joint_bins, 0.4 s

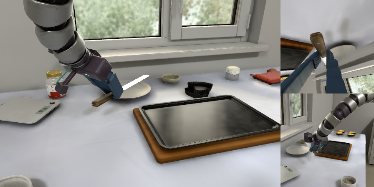R joints -26 25 -22 13 -39 19 122, 598 407 87, 62 -26 -74, 45 89 7, 22. Torso joints 241. Camera -72 229 370, 91 11 -39, 12 -99 -1

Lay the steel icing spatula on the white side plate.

141 132 147 124 105 112 65 35 128
